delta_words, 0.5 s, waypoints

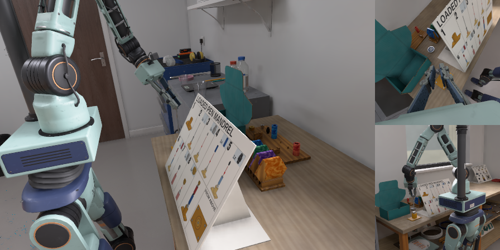R -77 286 916, 56 76 -32, -51 1 -86, 15. Base. Camera 501, -4 39 92, 100 9 0

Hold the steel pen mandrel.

R down 92 tipaway 0 close 15
